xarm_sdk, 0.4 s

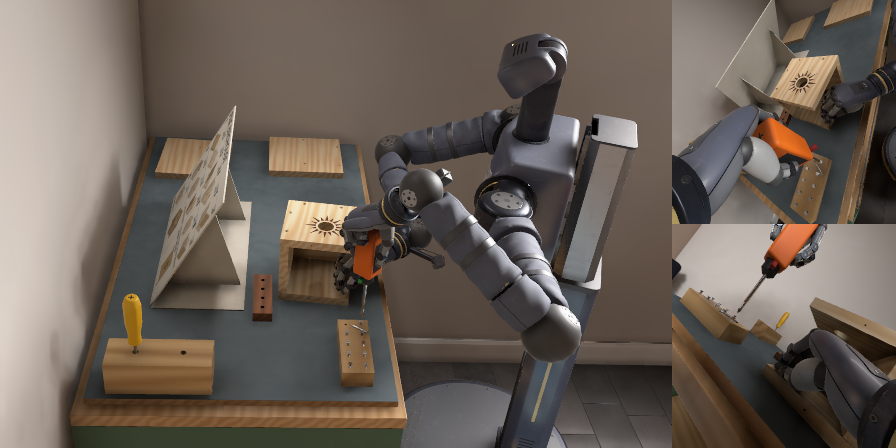R 351 268 39, 41 63 -66, 35 56 75, 0, tips 14 52 121, 22 57 126, 3 55 126, -12 50 122, -28 49 109. L 294 386 227, -1 -3 -100, -92 39 0, 36, tips 15 -19 124, 23 -70 125, 6 -70 125, -10 -43 56, -22 -42 51. Base. Camera 60 1582 1093, 20 -81 -55, -95 -29 8
right.set_servo_cartesian([351.1, 267.9, 39.0, 131.3, 0.3, 147.2])
right.set_gripper_position(0)
right.move_thumb(14.0, 52.3, 121.1)
right.move_index(22.2, 56.7, 126.4)
right.move_middle(2.9, 54.6, 126.5)
right.move_ring(-12.2, 49.9, 121.8)
right.move_little(-27.9, 49.2, 109.2)
left.set_servo_cartesian([293.8, 385.9, 226.8, -179.8, -1.5, -112.8])
left.set_gripper_position(318)
left.move_thumb(14.6, -19.3, 124.0)
left.move_index(23.3, -70.1, 125.2)
left.move_middle(5.8, -70.2, 125.1)
left.move_ring(-9.9, -43.0, 55.7)
left.move_little(-21.9, -42.1, 50.7)
base.move(0.0, 0.0, 0.0)

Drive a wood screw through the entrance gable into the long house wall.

right.set_servo_cartesian([352.3, 269.9, 29.4, 132.3, -0.2, 147.3])
right.move_thumb(15.9, 51.1, 121.8)
right.move_index(21.2, 50.4, 124.2)
right.move_middle(3.9, 47.6, 124.0)
right.move_ring(-12.7, 48.3, 120.8)
right.move_little(-27.8, 49.2, 109.2)
left.set_servo_cartesian([294.5, 387.2, 217.0, -179.8, -1.7, -112.8])
left.set_gripper_position(186)
left.move_thumb(18.6, -53.9, 113.0)
left.move_index(21.6, -53.1, 120.5)
left.move_middle(5.1, -53.4, 118.5)
left.move_ring(-10.0, -43.1, 55.6)
left.move_little(-21.2, -41.3, 51.3)
